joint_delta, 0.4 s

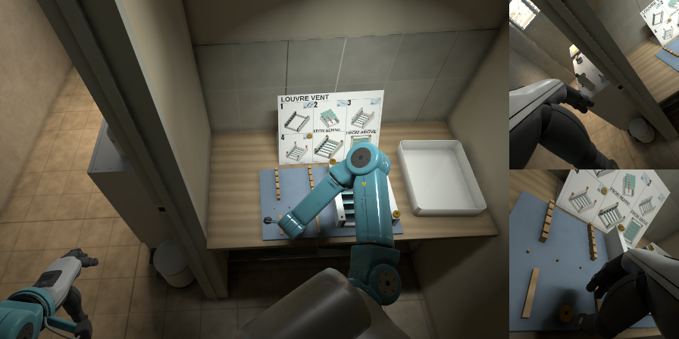R joints -54 129 31 133 61 -86 158, 375 -360 92, 0 -1 -100, 27 -96 0, 34, tips 15 22 124, 21 72 126, 4 71 125. L joints 126 37 -47 80 95 -115 18, 435 218 578, 0 0 -100, -82 57 0, 96, tips 15 12 123, 21 -106 124, 4 -106 125. Torso joints 293. Base. Camera 73 108 1216, 43 -38 -82, -71 -70 -4

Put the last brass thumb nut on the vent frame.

R429525497463456533535501t500500500 B500500500
